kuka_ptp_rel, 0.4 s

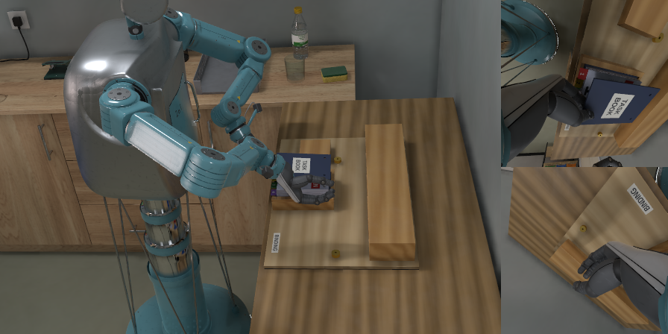R joints 86 43 -116 120 11 -70 -75, 528 -199 1028, 100 0 0, 0 0 -100, 17, tips 15 31 124, 21 63 125, 4 63 125. L joints 62 24 -104 124 10 -74 -98, 380 -15 960, 83 -52 -21, 20 -7 98, 0, tips 15 -39 124, 22 -50 125, 5 -52 124. Torso joints 401. Base. Camera 599 -1634 2138, -15 80 -58, 99 11 -10

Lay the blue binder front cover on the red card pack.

R: GRIP(16.8)
L: PTP_REL {A1 -0.12, A2 0.97, A3 0.52, A4 -0.09, A5 1.51, A6 2.31, A7 0.27}
